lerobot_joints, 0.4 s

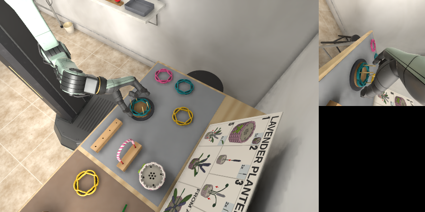R joints 30 -2 119 49 -91 -111, 538 -69 50, 66 -10 -75, 17 99 2, 68, tips 20 -3 149, 19 115 150, 8 52 90, -13 48 80. Torso joints 583. Camera 791 -397 700, -22 46 -86, 92 40 -2
{"j1.pos": 29.6, "j2.pos": -1.7, "j3.pos": 119.4, "j4.pos": 49.3, "j5.pos": -90.9, "j6.pos": -110.8, "grip.pos": 59, "thumb_x.pos": 19.5, "thumb_y.pos": -3.2, "thumb_z.pos": 148.6, "index_x.pos": 19.3, "index_y.pos": 115.2, "index_z.pos": 150.3, "middle_x.pos": 8.1, "middle_y.pos": 52.4, "middle_z.pos": 89.9, "ring_x.pos": -13.3, "ring_y.pos": 48.0, "ring_z.pos": 79.7, "t1.pos": 583.2}

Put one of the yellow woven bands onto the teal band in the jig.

{"j1.pos": 29.7, "j2.pos": -1.8, "j3.pos": 119.5, "j4.pos": 49.3, "j5.pos": -91.0, "j6.pos": -110.7, "grip.pos": 59, "thumb_x.pos": 19.6, "thumb_y.pos": -3.1, "thumb_z.pos": 148.6, "index_x.pos": 19.4, "index_y.pos": 114.4, "index_z.pos": 150.3, "middle_x.pos": 8.1, "middle_y.pos": 52.5, "middle_z.pos": 90.0, "ring_x.pos": -13.3, "ring_y.pos": 47.9, "ring_z.pos": 79.7, "t1.pos": 625.8}
